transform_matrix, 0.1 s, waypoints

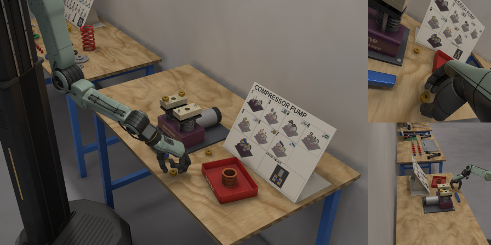R 556 -44 33, 0 0 -100, 91 42 0, 36, tips 19 28 149, 31 83 150, 8 84 150, -13 49 80. Base. Camera 1029 -1315 1103, -27 80 -54, 95 31 -1
matrix: -0.420 0.908 -0.005 0.556 0.908 0.420 0.003 -0.044 0.004 -0.003 -1.000 0.033; gripper: 0.036; thumb: 0.019 0.028 0.149; index: 0.031 0.083 0.150; middle: 0.008 0.084 0.150; ring: -0.013 0.049 0.080
base: 0.000 0.000 0.000

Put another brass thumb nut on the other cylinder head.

matrix: -0.413 0.911 -0.002 0.557 0.911 0.413 0.000 -0.045 0.000 -0.002 -1.000 0.023; gripper: 0.020; thumb: 0.019 0.037 0.149; index: 0.031 0.073 0.150; middle: 0.008 0.074 0.150; ring: -0.013 0.049 0.079
base: -0.001 0.000 0.000
